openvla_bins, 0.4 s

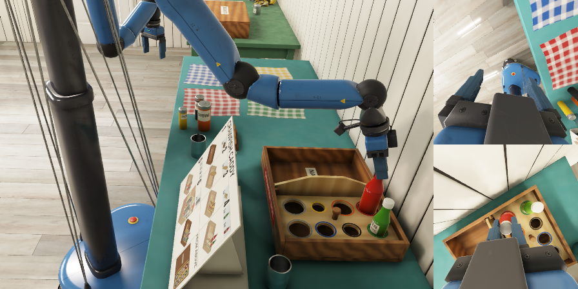R 438 70 994, 32 85 43, -34 52 -78, 25. L -285 -418 1705, -4 82 56, 79 37 -49, 94. Base. Camera 799, 4 -82 -57

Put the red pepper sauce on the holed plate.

128 134 132 128 128 128 0 128 128 128 128 128 128 255 128 128 128
